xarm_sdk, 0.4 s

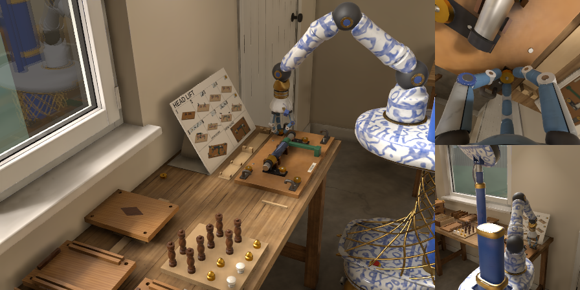R 519 122 42, 0 1 -100, 100 9 0, 24, tips 0 -21 146, 19 8 146, -17 8 145. Base. Camera -78 1719 893, 43 -77 -47, -88 -47 -5
arm.set_servo_cartesian([518.9, 121.6, 41.9, 179.9, -0.4, 94.9])
arm.set_gripper_position(147)
arm.move_thumb(0.0, -20.6, 145.5)
arm.move_index(19.2, 8.4, 145.6)
arm.move_middle(-17.2, 8.4, 145.3)
base.move(0.0, 0.0, 0.0)

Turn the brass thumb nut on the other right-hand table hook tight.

arm.set_servo_cartesian([519.4, 121.6, 43.7, 179.6, -0.1, 149.3])
arm.set_gripper_position(135)
arm.move_thumb(0.0, -18.9, 144.8)
arm.move_index(19.5, 8.4, 145.6)
arm.move_middle(-16.1, 9.4, 145.4)
base.move(0.0, -0.1, 0.0)
